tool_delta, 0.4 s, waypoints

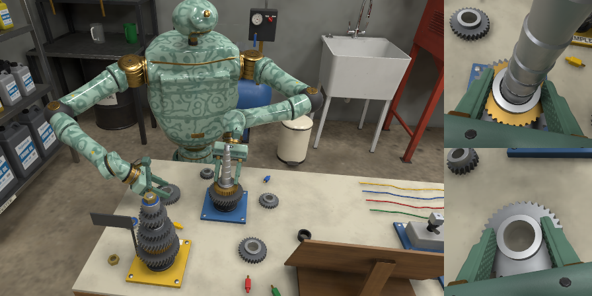R -191 722 783, 74 65 18, 24 0 -97, 51. L 22 636 738, -15 64 -76, -98 1 20, 54. Base. Camera 1534, 1 57 82, 100 -1 0

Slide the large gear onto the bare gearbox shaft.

R501500500500500500490 L499501501500499500519
